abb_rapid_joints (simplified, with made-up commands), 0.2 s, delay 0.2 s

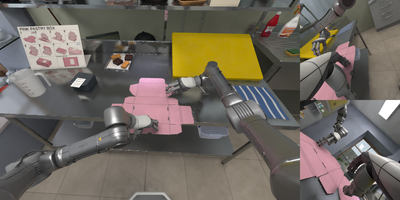R joints 50 25 -16 42 115 -94 -109, 694 -128 906, 7 72 -69, -34 67 66, 49, tips 13 18 134, 26 83 135, 6 83 135, -11 43 72. L joints 24 33 -56 131 29 -73 17, 440 22 869, 1 -1 -100, -49 87 -1, 104, tips 9 10 133, 26 -112 135, 6 -113 135, -11 -43 71. Torso joints 781. Base. Head 0 49. Camera 134 0 1477, 66 0 -75, 0 -100 0
T_ROB_R: MoveAbsJ [50.0,24.9,-15.6,42.4,115.2,-93.7,-109.0], v10, fine, tool0;
T_ROB_R: g_MoveTo 48.8;
T_ROB_R: Set_thumb [13.3,18.3,133.9];
T_ROB_R: Set_index [25.5,83.3,135.3];
T_ROB_R: Set_middle [6.4,83.4,135.3];
T_ROB_R: Set_ring [-10.5,43.4,71.6];
T_ROB_L: MoveAbsJ [23.6,33.4,-55.8,131.4,29.5,-73.3,17.0], v10, fine, tool0;
T_ROB_L: g_MoveTo 103.7;
T_ROB_L: Set_thumb [8.7,10.1,133.0];
T_ROB_L: Set_index [25.9,-112.5,134.9];
T_ROB_L: Set_middle [6.5,-112.6,135.3];
T_ROB_L: Set_ring [-11.0,-43.2,71.4];
Set_torso [781.2];
Set_base [0.0,0.0,0.0];
Set_head [0.1,48.7];

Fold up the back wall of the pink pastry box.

T_ROB_R: MoveAbsJ [51.3,23.0,-15.3,36.5,113.6,-94.7,-113.6], v150, fine, tool0;
T_ROB_R: g_MoveTo 49.3;
T_ROB_R: Set_thumb [13.1,18.0,133.9];
T_ROB_R: Set_index [25.6,83.4,135.3];
T_ROB_R: Set_middle [6.3,83.6,135.4];
T_ROB_R: Set_ring [-11.0,43.4,71.5];
T_ROB_L: MoveAbsJ [22.1,33.0,-56.8,128.9,27.8,-70.6,15.6], v50, fine, tool0;
T_ROB_L: Set_thumb [8.8,9.9,133.1];
T_ROB_L: Set_ring [-11.1,-43.8,71.1];
Set_base [-0.1,0.0,0.0];
Set_head [0.2,48.7];
